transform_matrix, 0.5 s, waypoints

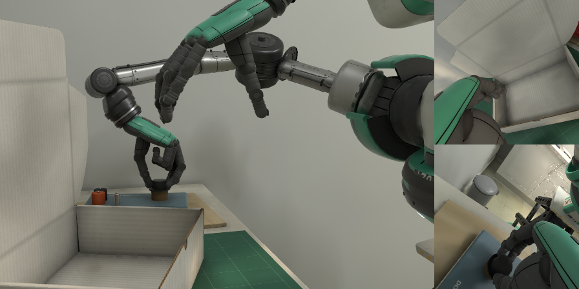R 515 -332 73, 0 1 -100, -100 -1 0, 22, tips 15 27 124, 25 65 125, 6 65 126, -10 43 56, -22 42 51. L 464 49 244, -1 0 -100, -100 0 1, 96, tips 15 12 123, 21 -106 124, 4 -106 125, -13 -107 122, -28 -104 102. Base. Camera 560 661 296, -16 -98 -15, -99 16 -1
right matrix: 0.013 -1.000 -0.005 0.515 -1.000 -0.013 0.007 -0.332 -0.007 0.004 -1.000 0.073; gripper: 0.022; thumb: 0.015 0.027 0.124; index: 0.025 0.065 0.125; middle: 0.006 0.065 0.126; ring: -0.010 0.043 0.056; little: -0.022 0.042 0.051
left matrix: 0.001 -1.000 -0.006 0.464 -1.000 -0.001 -0.003 0.049 0.003 0.006 -1.000 0.244; gripper: 0.096; thumb: 0.015 0.012 0.123; index: 0.021 -0.106 0.124; middle: 0.004 -0.106 0.125; ring: -0.013 -0.107 0.122; little: -0.028 -0.104 0.102
base: 0.000 0.000 0.000

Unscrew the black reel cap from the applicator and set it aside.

right matrix: -0.747 -0.665 0.004 0.515 -0.665 0.747 0.002 -0.332 -0.004 -0.001 -1.000 0.073; gripper: 0.035; thumb: 0.016 0.020 0.124; index: 0.024 0.073 0.126; middle: 0.006 0.072 0.126; ring: -0.010 0.042 0.060; little: -0.021 0.040 0.053
left matrix: 0.001 -1.000 -0.006 0.463 -1.000 -0.001 -0.003 0.049 0.003 0.006 -1.000 0.245
